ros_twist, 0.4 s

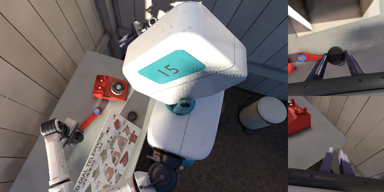R 510 -428 118, 74 44 -51, 62 -74 25, 19. L 494 220 147, -1 0 -100, 14 99 0, 56. Base. Camera 114 216 1058, 13 -34 -93, -94 -33 -1

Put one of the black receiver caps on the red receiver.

right_twist: {linear: {x: 0.005, y: 0.208, z: 0.023}, angular: {x: -0.15, y: 0.19, z: 0.10}}
right_gripper: {position: 0.051}
left_twist: {linear: {x: 0.158, y: -0.001, z: -0.113}, angular: {x: 0.00, y: 0.00, z: 0.00}}
left_gripper: {position: 0.046}
cmd_vel: {linear: {x: 0.000, y: 0.000}, angular: {z: 0.000}}
